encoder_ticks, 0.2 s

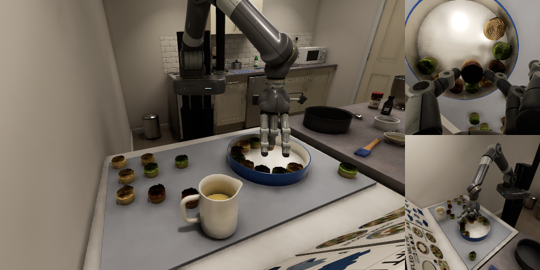R joints -15 42 26 93 -40 57 38, 564 325 125, 3 -1 -100, 100 -5 3, 47, tips 0 -37 176, 30 114 166, 0 34 178, -30 113 167. Torso joints 859. Base. Camera 1183 153 435, -90 -9 -43, -8 100 -4
1879,2529,2340,3106,1596,2698,2486,47,0,-37,176,30,114,166,0,34,178,-30,113,167,859,0,0,2048

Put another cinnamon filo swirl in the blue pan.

1818,2573,2330,3021,1585,2740,2498,33,0,-35,175,30,114,166,0,31,177,-30,119,162,859,0,0,2048
